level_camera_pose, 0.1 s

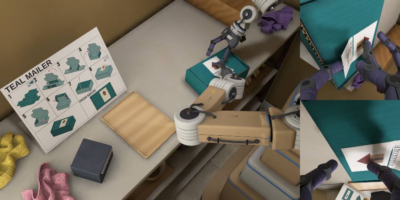R 274 1058 979, -52 83 -18, 35 1 -94, 47, tips 0 -28 149, 0 35 148. L 312 1049 885, 8 61 79, -41 -70 58, 18, tips 0 17 146, 0 -18 148. Base. Camera 1150, 1 81 58, 100 -1 0
R568765495448583482535501406047t500500500i500500500 L578762471508561579459430558018t500500500i500500500 B500500500

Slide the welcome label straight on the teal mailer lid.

R569769496449584484534502406039t500500499i500489501 L579762470509561579459430559023i500495499
